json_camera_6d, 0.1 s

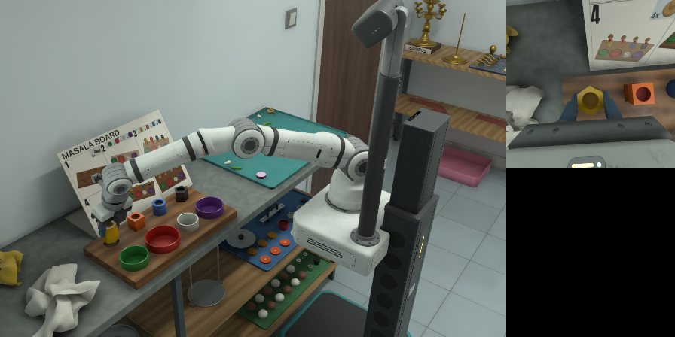R -433 182 1544, -28 69 67, 62 -40 67, 42. Base. Camera 1043, 1 -86 -52
{"arm": {"position": [-0.433, 0.182, 1.544], "rotation": [-0.733, -0.606, 0.311, 0.619, -0.404, 0.674], "gripper": 0.042}, "base": [0.000, 0.000, 0.000]}

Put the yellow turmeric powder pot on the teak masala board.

{"arm": {"position": [-0.433, 0.183, 1.545], "rotation": [-0.735, -0.604, 0.308, 0.616, -0.405, 0.676], "gripper": 0.032}, "base": [0.000, 0.000, 0.000]}
